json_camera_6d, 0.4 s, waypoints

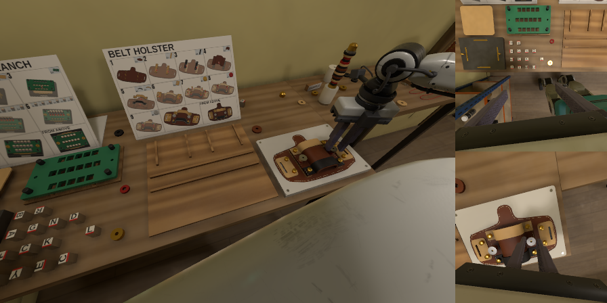R 343 -17 540, 0 62 78, 100 6 -5, 28. L -378 98 125, 0 62 79, 90 -34 27, 128. Base. Head -25 52. Camera 474, 0 -62 -79
{"right": {"position": [0.343, -0.017, 0.540], "rotation": [0.082, -0.783, 0.617, 0.997, 0.062, -0.054], "gripper": 0.028}, "left": {"position": [-0.378, 0.098, 0.125], "rotation": [-0.430, -0.711, 0.556, 0.903, -0.338, 0.265], "gripper": 0.128}, "base": [0.000, 0.000, 0.000], "head": [-0.443, 0.906]}

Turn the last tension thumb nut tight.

{"right": {"position": [0.344, -0.017, 0.540], "rotation": [-0.735, -0.534, 0.418, 0.678, -0.577, 0.455], "gripper": 0.028}, "left": {"position": [-0.378, 0.098, 0.125], "rotation": [-0.430, -0.711, 0.556, 0.903, -0.339, 0.265], "gripper": 0.128}, "base": [0.000, 0.000, 0.000], "head": [-0.441, 0.904]}
